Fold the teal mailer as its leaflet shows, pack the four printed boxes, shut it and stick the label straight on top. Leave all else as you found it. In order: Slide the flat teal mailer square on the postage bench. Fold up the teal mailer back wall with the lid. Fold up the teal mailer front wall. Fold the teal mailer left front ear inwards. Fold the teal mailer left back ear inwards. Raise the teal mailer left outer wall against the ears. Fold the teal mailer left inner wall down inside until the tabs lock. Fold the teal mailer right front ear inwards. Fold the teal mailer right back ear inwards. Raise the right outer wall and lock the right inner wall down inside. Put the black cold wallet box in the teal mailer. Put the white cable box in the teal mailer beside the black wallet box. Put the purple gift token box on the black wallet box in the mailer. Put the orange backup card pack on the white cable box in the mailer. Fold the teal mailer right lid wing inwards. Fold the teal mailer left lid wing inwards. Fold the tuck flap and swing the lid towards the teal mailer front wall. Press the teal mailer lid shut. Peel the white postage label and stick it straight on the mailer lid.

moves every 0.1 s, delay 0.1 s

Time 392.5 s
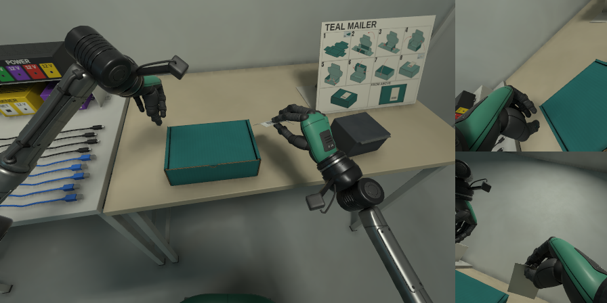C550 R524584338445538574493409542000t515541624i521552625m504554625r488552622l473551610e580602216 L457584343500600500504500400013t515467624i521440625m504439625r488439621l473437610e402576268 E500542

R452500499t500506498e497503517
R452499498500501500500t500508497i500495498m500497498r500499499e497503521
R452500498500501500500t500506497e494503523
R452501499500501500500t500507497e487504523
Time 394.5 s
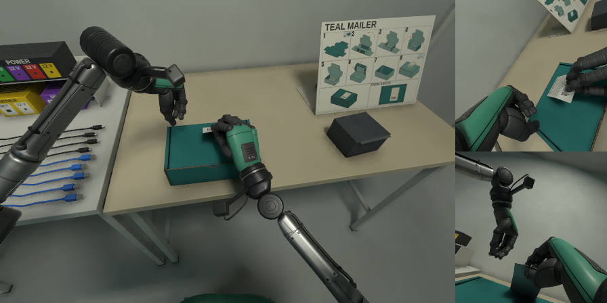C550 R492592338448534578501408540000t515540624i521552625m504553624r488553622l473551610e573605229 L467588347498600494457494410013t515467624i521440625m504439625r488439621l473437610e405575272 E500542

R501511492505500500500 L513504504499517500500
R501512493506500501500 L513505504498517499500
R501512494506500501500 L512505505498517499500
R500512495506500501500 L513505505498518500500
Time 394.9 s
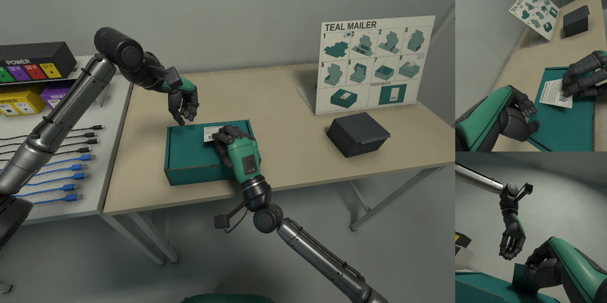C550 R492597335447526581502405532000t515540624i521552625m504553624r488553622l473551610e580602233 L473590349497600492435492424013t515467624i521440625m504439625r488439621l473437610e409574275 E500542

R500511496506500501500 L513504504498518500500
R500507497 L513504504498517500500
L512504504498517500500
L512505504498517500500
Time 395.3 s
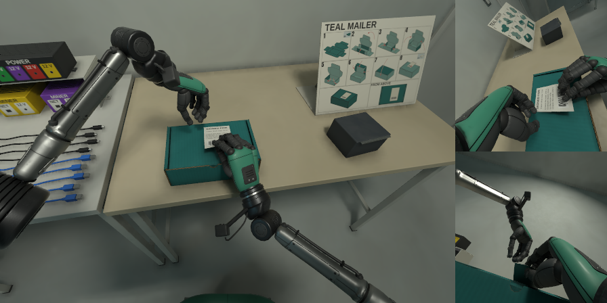C550 R492600334447521582503404526000t515540624i521552625m504553624r488553622l473551610e581601235 L478592350494599490418490444013t515467624i521440625m504439625r488439621l473437610e415572280 E500542

L512504504499516499500
L508502503499510499500
L503500501
R500500500
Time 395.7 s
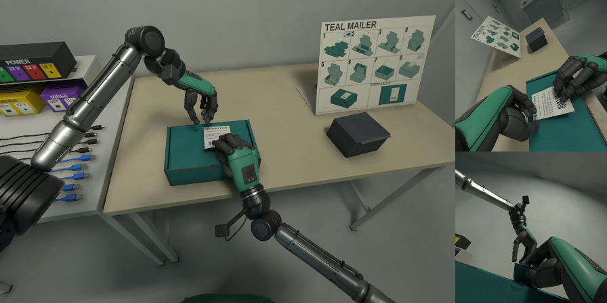C550 R492600334447521582503404527000t515540624i521552625m504553624r488553622l473551610e581601235 L482593352494599489410490458013t515467624i521440625m504439625r488439621l473437610e419570283 E500542

hold
hold
hold
R500499498500499500500 L506506499
R500499497500498500500 L513512497
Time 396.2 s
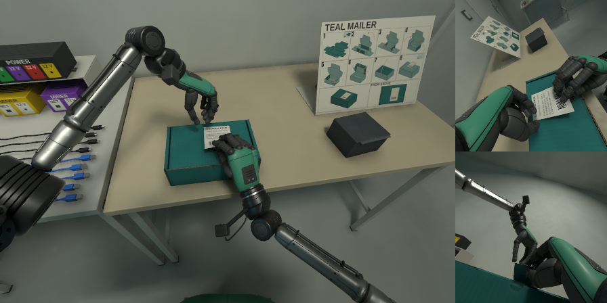C550 R492600334447521582503404527000t515540624i521552625m504553624r488553622l473551610e581601235 L482594352494599489410490457013t515467624i521440625m504439625r488439621l473437610e419571283 E500542

R500500497500498500500 L516515497
R500500499 L515514497
L511513498
L506512499
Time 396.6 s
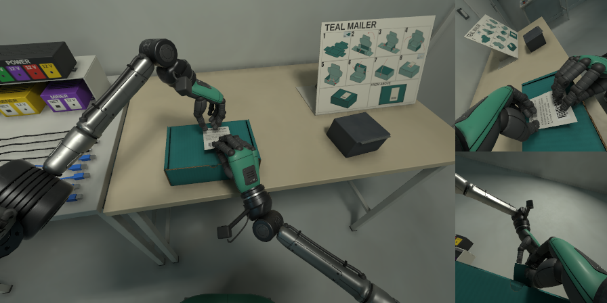C550 R492600333445521581502404527000t515540624i521552625m504553624r488553622l473551610e582601235 L488600350494599489410490457013t515467624i521440625m504439625r488439621l473437610e422573282 E500542

L502510499
L501508499
L500505500
Lm500499501
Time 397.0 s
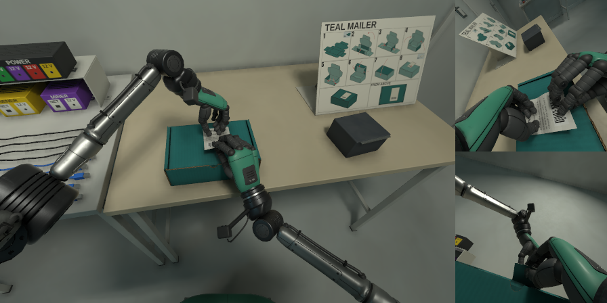C550 R492600333445521581502404527000t515540624i521552625m504553624r488553622l473551610e582601236 L489603350494599490410490457012t515467624i521441625m504441624r488439621l473437610e422574282 E500542

hold
Lm500497502
Rt499503499i500497499m501499499 Li500497501
Rt500501500i500499500m500499500
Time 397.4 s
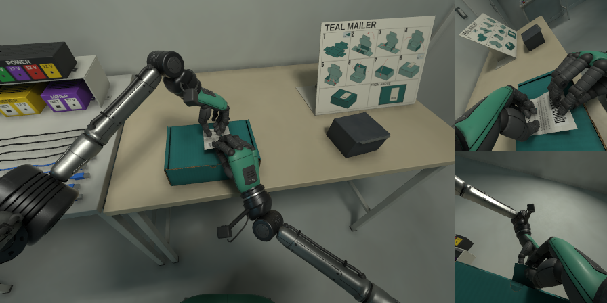C550 R492600333445521581502404527000t515540624i521552625m504553624r488553622l473551610e582601236 L489604351494599490410490457011t515467624i521441625m504441624r488439621l473437610e422574282 E500542

Rt500499500i500501500m500501500r500501500l500501500 L500504500m500496502
Rt500499500i500501500r500502500l500502500 Li500496501m500496503
Rt500498500i500502500m500502500r500503500l500503500 Lm500495503
Rt500497500i500503500m500503500r500503500l500503500
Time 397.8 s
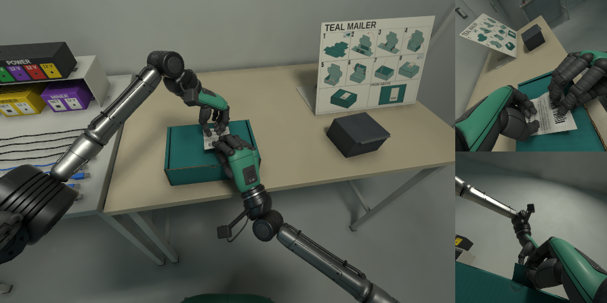C550 R492600333445521581502404527000t514539624i521553625m504554624r488554622l473552609e582601236 L489604351494599490410490457011t515467624i521441625m504442624r488439621l473437610e423574282 E500542

R500500499t500493500i500508500m500506500r500507500l500506500 Lm500494503
R502499489t501492500m500506501l500511500 Li501496501m500493503
R506498478t501493500l499509500 Li501495501
R519495474
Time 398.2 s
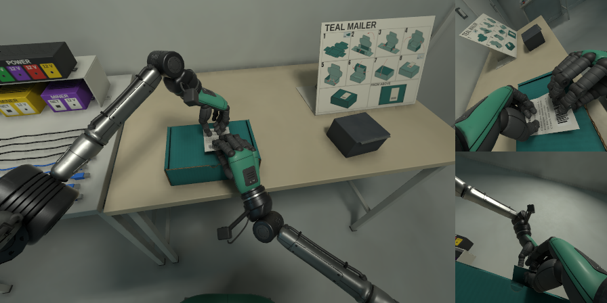C550 R493600330445521581502404527017t513529625i521560625m504560625r488561622l473561610e584601232 L490603350494599490410491457011t515467624i521440625m504442624r488439621l473437610e423574282 E500542

R533492476t504502499l500502500 L498503499500499501500m499492504
R543489482m500501500 L499498498
R547489488t502503499 L500492495i499499500m499493503
R548488490t501502500e541466491 L502492484i499503500
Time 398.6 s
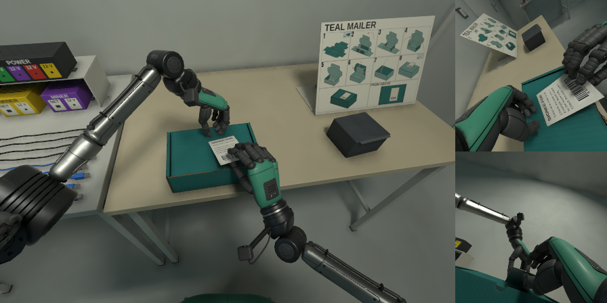C550 R507596321445522581502404527017t516529624i521561625m504561625r488562622l473564609e600592224 L489602350494599490410490457016t515467624i522436626m504437627r488439621l473437610e422574282 E500542

R545489490t500502500e538464494 L503495474m500502499
R528492494 L502503478m501505498
R510497498 L501508490
Rt499501501 L500510498m500503498
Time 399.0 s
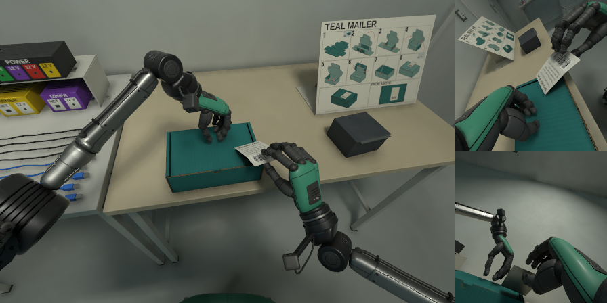C550 R522592318445521581502404527015t516531624i521561625m504562625r488562622l473564609e610581223 L490602342494599490411490456014t515467624i521439626m504437626r488439621l473437610e418577278 E500542

R500500501 L500509500
hold
L499504499
L499498498i500499500m500499501
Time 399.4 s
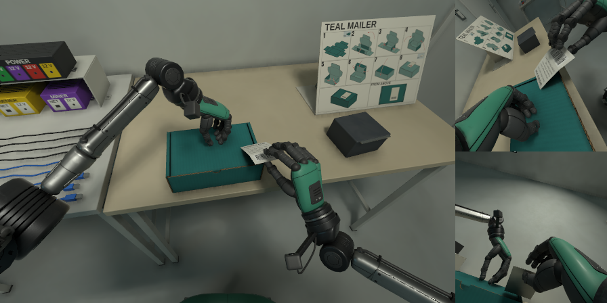C550 R522592318445521581502404527015t516532625i521561625m504562625r488562622l473564609e610581223 L491603342494599490411490456012t515467624i521440626m504440624r488439621l473437610e418578278 E500542

Rt499500500 L499491495i501499500
L502490483
L504494473
L503503478
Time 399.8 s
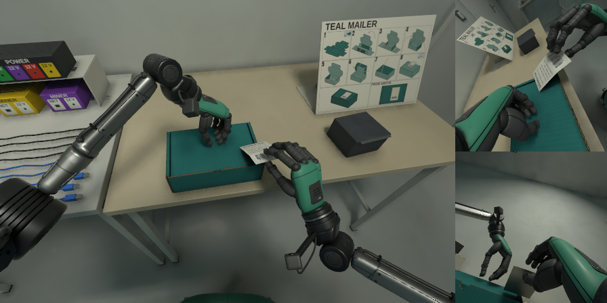C550 R522592318445521581502404527014t515532625i521561625m504562625r488562622l473564609e610581222 L491601336494599490410490457013t515467624i521439626m504439625r488439621l473437610e416579275 E500542

Rt500499499 L501508490
L500511498
L500510501
L500506500
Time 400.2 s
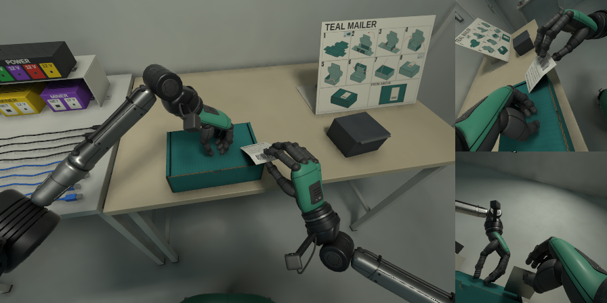C550 R522592318445521581502404527015t515532624i521561625m504562625r488562622l473564609e610581222 L492603332494599490410490457013t515467624i522439625m504440625r488439621l473437610e415580273 E500542

Li499500500
L498505500i499499500
hold
Rt500500501 L498505500499500501500
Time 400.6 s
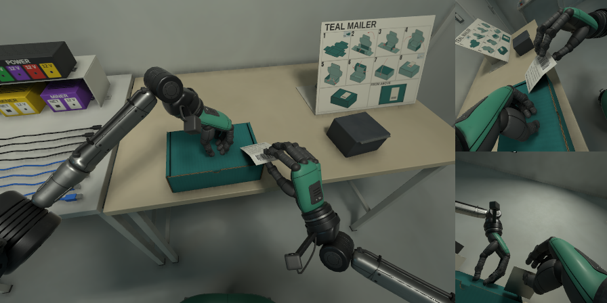C550 R522592318445521581502404527015t515531624i521561625m504562625r488562622l473564609e610581223 L492604333494599491410491457012t515467624i521440625m504441624r488439621l473437610e415581274 E500542

Lm500497502
Rt501500501 Li500499501
hold
Rt501501500 Li500498501m500496502
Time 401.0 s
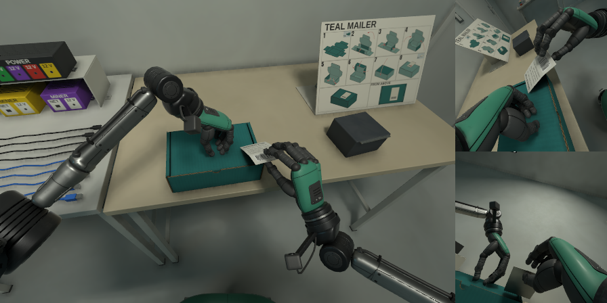C550 R522592318445521581502404527016t515531625i521561625m504562625r488562622l473564609e610581223 L492604333494599491410491457012t515467624i521440625m504441624r488439621l473437610e415581274 E500542

R499500501 Lm500496502
hold
Rt500500499 Lm500496502
R500500501 Lm500496502
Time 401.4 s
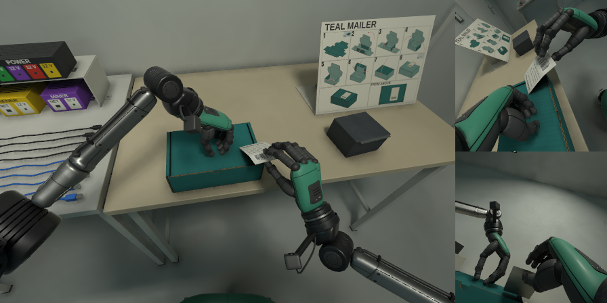C550 R522592318445521581502404527015t516532625i521561625m504562625r488562622l473564609e610582223 L492604333494599490410491457012t515467624i521440625m504440625r488439621l473437610e415581274 E500542

Li501498500m500496503
Lm500495503
Rt499499500i500495500m500495500r499495500l500495500
Li500498501
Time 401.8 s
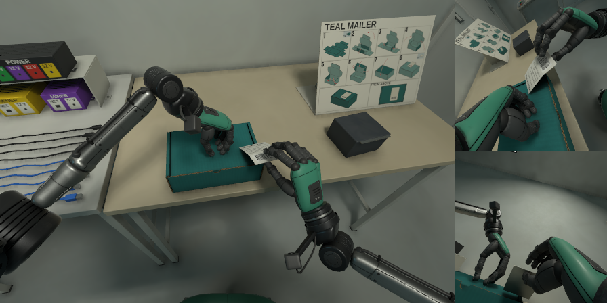C550 R522592318445521581502404527014t515531624i521560626m504561625r488561622l473563610e610582223 L492604333494599491410491457013t515467624i521439625m504441625r488439621l473437610e415581274 E500542

Ri500495500m500495500r500495500l500494500
Ri500494500m500495500r500495500l500494500 Lm500494503
Ri500495500m500495500r500495500l500494500 Lm500494503
Rt500499500i500495499m500495500r500495500
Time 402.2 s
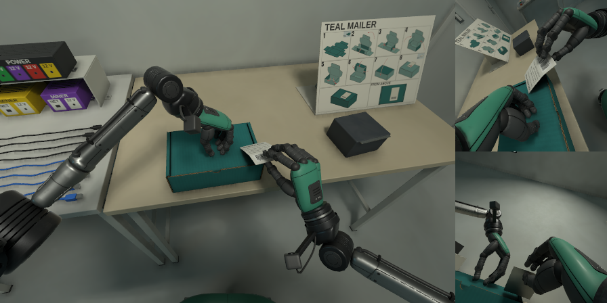C550 R522592318445521581502404526008t515531624i521553626m504554625r487554622l473555610e610582223 L492604333494599491410491457013t515467624i521439626m504440625r488439621l473437610e415581274 E500542

Rt501503500i500498499m500501500r500495500l500496500 Li500499500
Rt501507498i500498498m500501499
Rt501511497i500497498m500500499
Lm500493503
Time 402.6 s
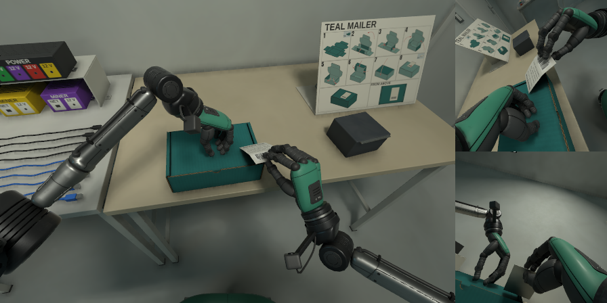C550 R522592318445521581502404527000t516536623i521550624m504553624r487549622l473551610e610582223 L492604333494599491410491457013t515467624i521439625m504440625r488439621l473437610e415580274 E500542

Ri499497499m500498499r500499500l500498500 Lm499493504
Rt500505499i499496499 Li499499500
R499494501 L495496502
R497482502t501506499i500495499r500499500 L487480505i499500500m500492504
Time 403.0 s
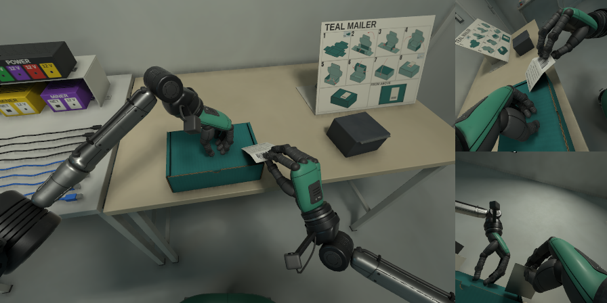C550 R522591318445521581502404526000t515538623i520549624m504552624r487548622l473550610e610581223 L491603333494599490410490457014t515467624i521438625m504438627r488439621l473437610e415580274 E500542

R489479506498502500500m501498500 L476470510499499500500i500501500
R478486512496503499500 L465471514500498500500m500504498
R469494516495504499500t501507498i500494498m500497500 L457478517500498500500m500506497
R466498517495504500500 L454481519500498500500
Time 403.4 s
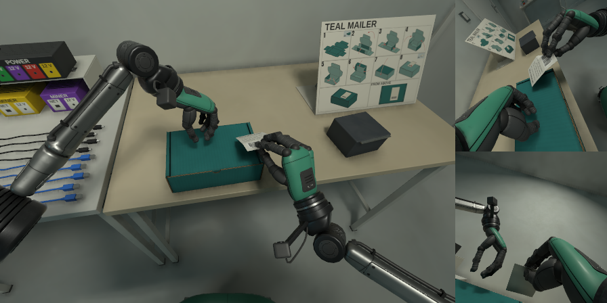C550 R514585323449526582502405531000t516538623i521549625m504552625r487547622l473550610e602590222 L477592338494599490411490455014t515467624i521439625m504437627r488439621l473437610e409575275 E500542

R466499517495504500500t501508498i499494498m500497499e453532502 L464486515499498500500
R466499518495504499500e450528503 L483493507m500501499
R466499518494504499500t501509497i499494498e447525503
R466500518494504500500m500497499
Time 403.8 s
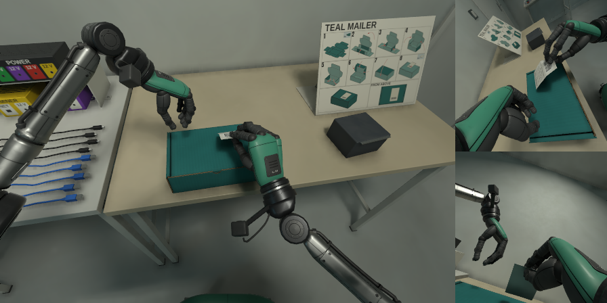C550 R500586331454532583504408538000t516538624i521549625m504551625r487547622l473550610e581602223 L468588342494599489412490453013t515467624i521439625m504439625r488439621l473437610e406572275 E500542

R473500513495503500500i500493497
R486500506
hold
hold
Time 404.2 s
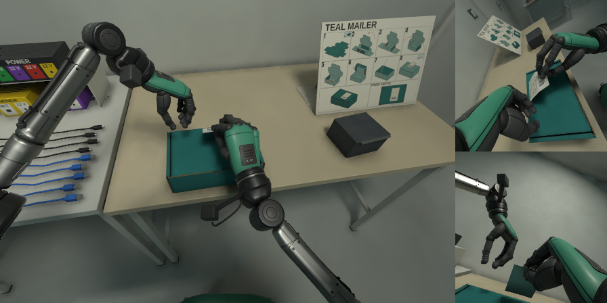C550 R493586334456536582505410542000t516537623i522548625m504550625r487547622l473550610e571606225 L468588342494599489412490453013t515467624i521439625m504439625r488439621l473437610e407572275 E500542

hold
hold
hold
hold
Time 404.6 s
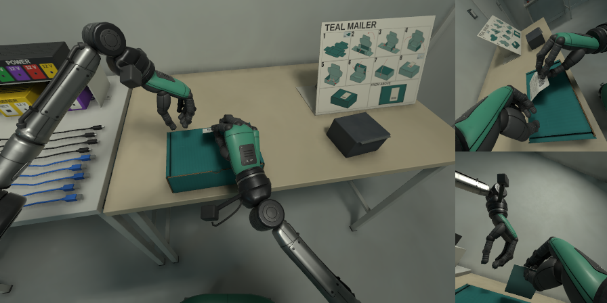C550 R493586334456536582505410542000t516538623i522548625m504550625r487547622l473550610e571606225 L468588342494599489412490453013t515467624i521439625m504439625r488439621l473437610e407572275 E500542

hold
R502505499
R503511498500499500500
R503514496501499500500
R502514495503499500500 L501500500
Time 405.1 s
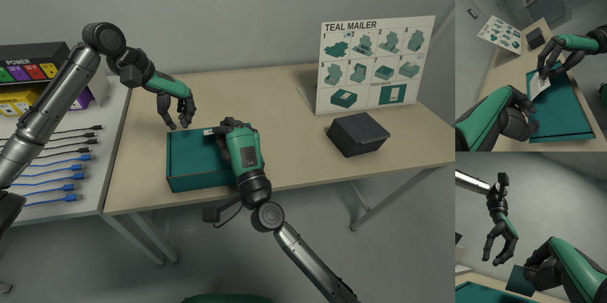C550 R494589333456536582505409542000t516538623i522548625m504550625r487547622l473550610e573605224 L468588342494599489412490453013t515467624i521439625m504439625r488439621l473437610e407572275 E500542

R502513494505500500500 L507503502
R501512493506500501500 L513506504
R501513493506500501500 L517507505
R501513493506500501500 L518507506
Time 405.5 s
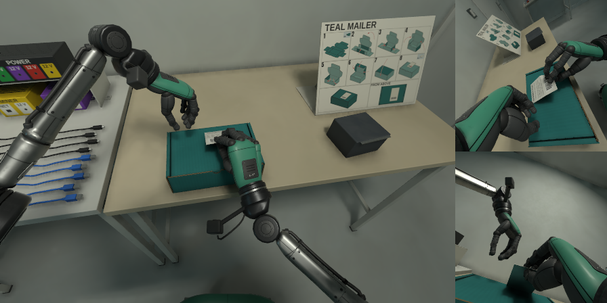C550 R494594331455529584505407535000t516538623i522548625m504550625r487547622l473550610e579603227 L472590343494599489412489453013t515467624i521439625m504439625r488439621l473437610e410573277 E500542

R501513494507500501500 L517507505
R501512495506500501500 L516507505
R501508497504500501500 L517506505501501500500
L516506505
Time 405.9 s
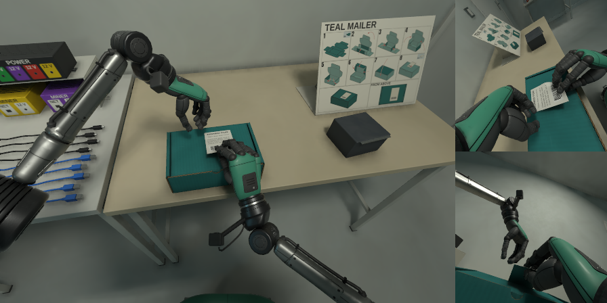C550 R495599328455521587507404527000t516538623i522548625m504550625r487547622l473550610e581602230 L479593345494599489412489454013t515467624i521439625m504439625r488439621l473437610e415573279 E500542

L510504503
hold
hold
hold
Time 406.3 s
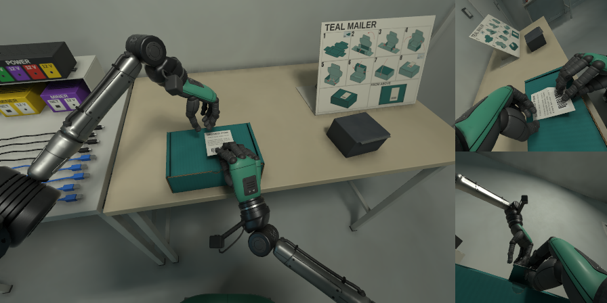C550 R495599328455520587507404526000t516538623i522548625m504550625r487547622l473550610e581602230 L483595347494599490412489454013t515467624i521439625m504439625r488439621l473437610e416573280 E500542

hold
hold
L500499499
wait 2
Rt501510497i498493497
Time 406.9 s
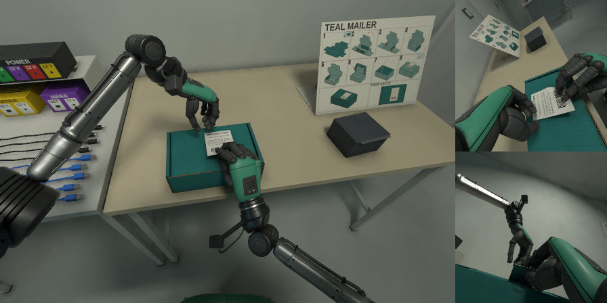C550 R495599328455520587507404526000t516538623i522548625m504550625r487547622l473550610e581602230 L483595346494599490412490454013t515467624i521439625m504439625r488439621l473437610e416573280 E500542

hold
L502501499
L508506499
L515511499
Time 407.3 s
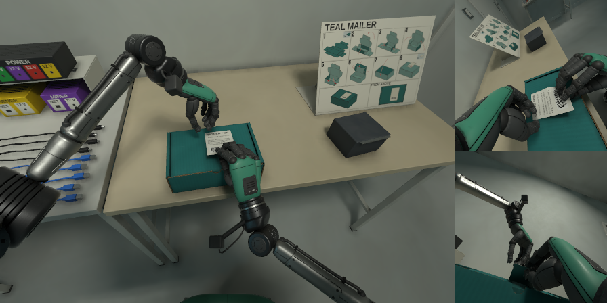C550 R495599328455520587507404526000t515538624i520548625m504550625r487547622l473550610e581602230 L483595346494599490412490454013t515467624i521439625m504439625r488439621l473437610e417574280 E500542

L517514499
L515514499
L509513499
L504511499
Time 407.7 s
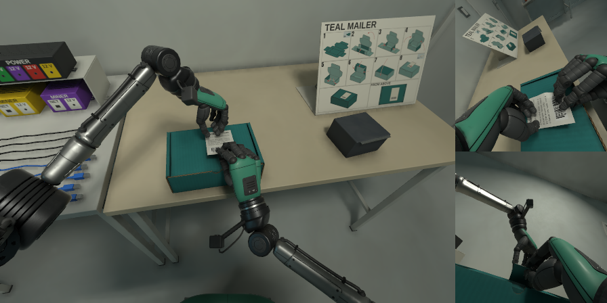C550 R495599328455520587507404526000t515538624i520548625m504550625r487547622l473550610e581602230 L490601346493599490412489454013t515467624i521439625m504439625r488439621l473437610e420576280 E500542

L501510499
L500509500
L499508500
hold
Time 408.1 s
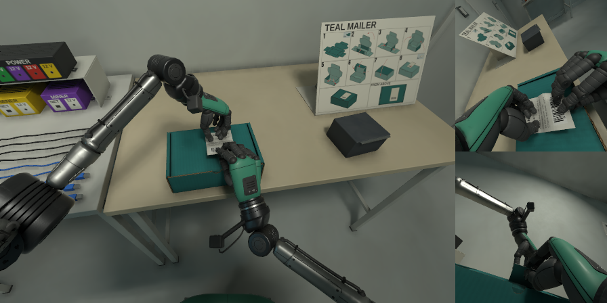C550 R495599328455520587507404526000t515538624i520548625m504550625r487547622l473550610e581602230 L491604346494599490412491454011t515467624i521441625m504442624r488439621l473437610e421577279 E500542

Li501498501m500497502
Li501497501m500496502
hold
Lm500495503
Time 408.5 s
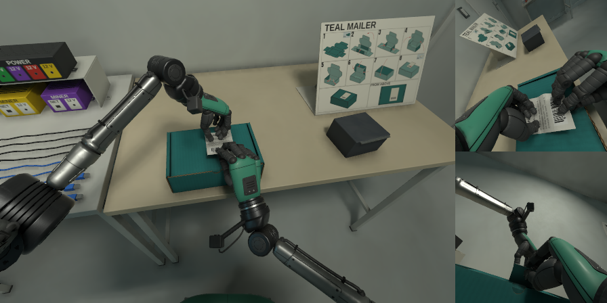C550 R495599328455520587507404526000t515538624i520548625m504550625r487547622l473550610e581602230 L491604346495599491412491454011t515467624i521441625m504442624r488439621l473437610e421577279 E500542

Rt501507498i500494498m500498499 Li501496502
Rt500502500i500498500m500499500 Lm500494503
Rt500499500i500501500m500501500r500501500l500501500 Li500495502
Rt500499500i500502500m500502500r500502500l500502500 Lm500493503
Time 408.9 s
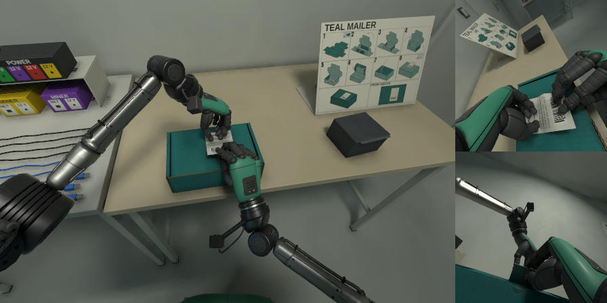C550 R495599328455520587507404526000t515536624i521548625m504550625r487547622l473550610e581602230 L491604346495599491412491454011t515467624i521441625m504442624r488439621l473437610e420577279 E500542

Rt500499499i500506501m500503500r500503500l500503500
Rt500499499i500505500m500503500r500503500l500503500 Li500494501
Rt500495500i500511500m500507500r500507500l499507500 Lm499493503
Rt500492500i500510499m500510500r500514501l499513500 Lm499492504
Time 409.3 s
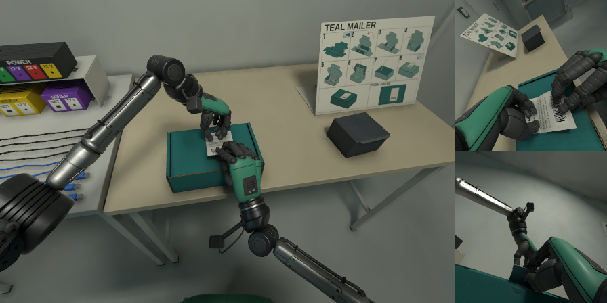C550 R495599328455520587507404526003t515534624i520550625m504554625r487551622l473553610e581602230 L491603346495599491412491454012t515467624i521441625m504441624r488439621l473437610e420577279 E500542

Rt501491500i500511500m500508500r500511500l500508500
Rt501493500i500506501l500507500 Li501494502
Rt501495501 Lm500492504
Lm500491504
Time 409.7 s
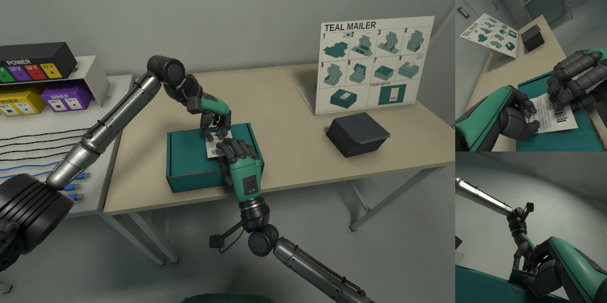C550 R495599328455520587507404526020t515527623i520562625m504563625r487563622l473564610e581602231 L490604346494599491412491454012t515467624i521440625m504441625r488439621l473437610e420577280 E500542

hold
hold
Lm499491504
R499500500
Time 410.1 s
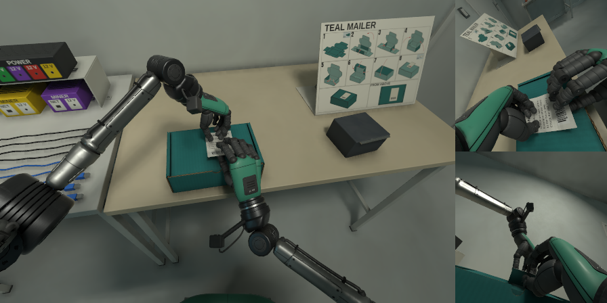C550 R495599328455520587507404526022t515526624i520562625m504563625r487563622l472565610e581602231 L490603346494599491412491454012t515467624i521440625m504440625r488439621l473437610e420577280 E500542

R500498500 Lm499490504
R500497499t502498501
R500497497t502500500 Lm500490504
R501498495t502502500 Li501494501m500489505
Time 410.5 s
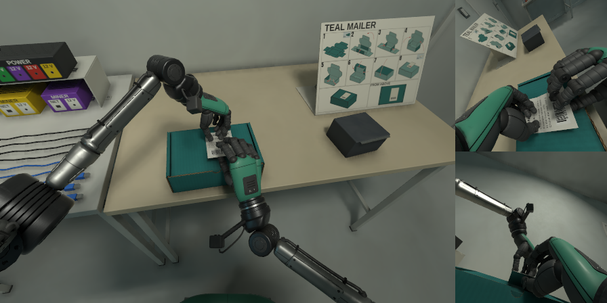C550 R495598328455520587507404526025t514522625i520562625m504563625r487563622l472565610e581602230 L490603346494599491412491454012t515467624i521440625m504440625r488439621l473437610e420577279 E500542

R500500502t503504499 L500500501500500500500
Rt503506499 Lm499489505
Rt502505499 Li500499500
Li499504499
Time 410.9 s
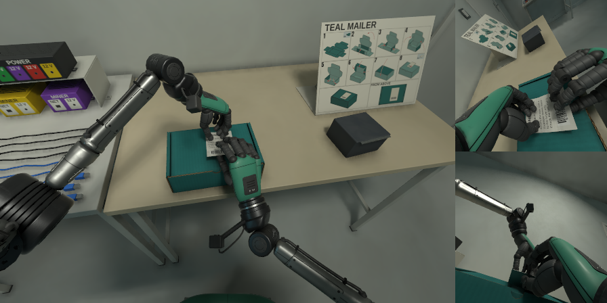C550 R495598328454520587507404526022t516526624i520562625m504563625r487563622l472565610e581602230 L491603346495599491412491454017t515467624i522434626m504437627r488439621l473437610e420577279 E500542

Rt501503500 Li499505499m499493502
hold
Rt500502500 Lm500494502
hold
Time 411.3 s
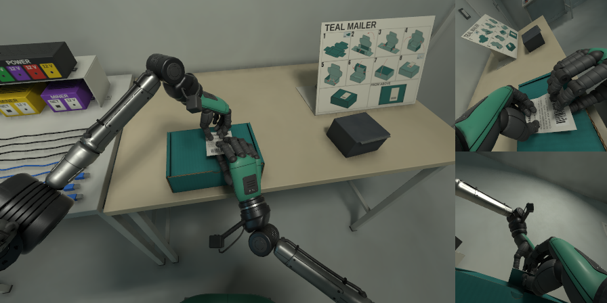C550 R495598328455520587507404526020t516528624i520562625m504563625r487563622l472565610e581602230 L491603346495599491412491454014t515467624i521439625m504437627r488439621l473437610e420577279 E500542

R500499500t499500500 L499504500m500495502
Rt499500500 L498509500
R500499501498500500500t499501500 L498512500m500495501
R500500502492500499500t499502500 L497512499m500495502
